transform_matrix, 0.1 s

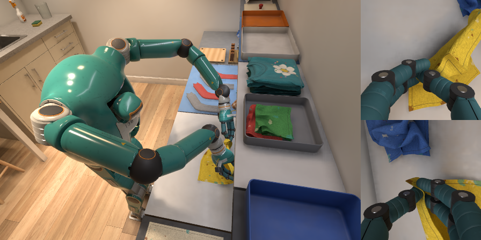R 595 -107 99, 46 -17 -87, -88 0 -47, 0, tips 0 -4 145, 12 3 146, -12 3 148. L 569 103 83, 24 -60 -77, -51 -75 42, 0, tips 0 0 145, 12 3 145, -12 -7 148. Base. Camera 526 -557 877, -20 67 -71, 97 22 -7
right matrix: -0.076 -0.882 0.464 0.595 -0.986 -0.003 -0.167 -0.107 0.148 -0.470 -0.870 0.099; gripper: 0.000; thumb: 0.000 -0.004 0.145; index: 0.012 0.003 0.146; middle: -0.012 0.003 0.148
left matrix: 0.826 -0.512 0.237 0.569 -0.292 -0.747 -0.598 0.103 0.483 0.424 -0.766 0.083; gripper: 0.000; thumb: 0.000 0.000 0.145; index: 0.012 0.003 0.145; middle: -0.012 -0.007 0.148
base: 0.000 0.000 0.000

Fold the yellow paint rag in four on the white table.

right matrix: -0.082 -0.882 0.465 0.596 -0.985 0.001 -0.170 -0.109 0.149 -0.472 -0.869 0.099; thumb: 0.000 0.025 0.126; index: 0.012 -0.021 0.133; middle: -0.012 -0.023 0.132
left matrix: 0.825 -0.513 0.236 0.571 -0.293 -0.747 -0.596 0.104 0.482 0.423 -0.767 0.083; thumb: 0.000 -0.027 0.125; index: 0.012 0.023 0.133; middle: -0.012 0.019 0.133
